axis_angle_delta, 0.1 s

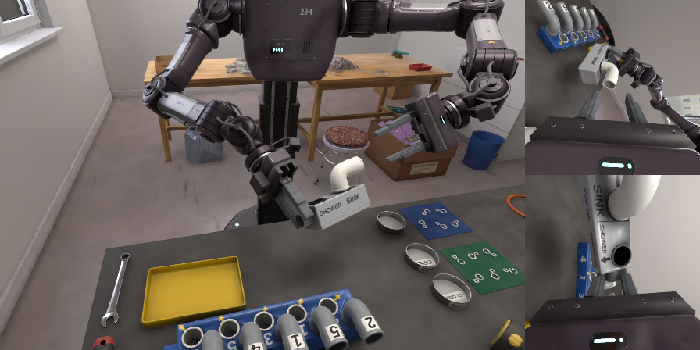R 684 -44 174, 76 49 -43, 38 21 90, 27. L 573 140 262, 11 -89 -45, -44 -45 78, 47. Camera 1102 -152 543, -83 6 -55, 6 100 2

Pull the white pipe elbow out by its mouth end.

right position: 0.0 0.0 0.0; rotation: 0.90 0.41 0.18 0.2; gripper: 0.0
left position: 1.0 -0.3 -1.2; rotation: -0.90 -0.41 -0.12 8.2
